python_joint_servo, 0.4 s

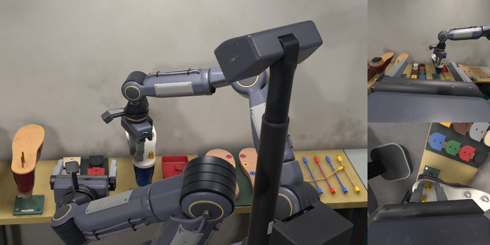R joints -8 47 26 73 -37 78 139, 532 -46 180, 0 0 -100, 99 -12 0, 31. L joints 40 -31 -6 139 76 73 59, 322 224 373, 81 -59 -7, -59 -81 2, 110. Torso joints 510. Base. Camera -707 751 1207, 67 -52 -53, -60 -80 4
right.servo_j([-0.141, 0.813, 0.463, 1.278, -0.652, 1.353, 2.418])
right.gripper.move(0.031)
left.servo_j([0.694, -0.544, -0.100, 2.431, 1.322, 1.273, 1.037])
left.gripper.move(0.110)
torso.move(0.510)
base.move(0.000, 0.000, 0.000)

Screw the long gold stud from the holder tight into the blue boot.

right.servo_j([-0.154, 0.789, 0.465, 1.260, -0.640, 1.389, 2.409])
left.servo_j([0.695, -0.546, -0.101, 2.432, 1.321, 1.274, 1.038])
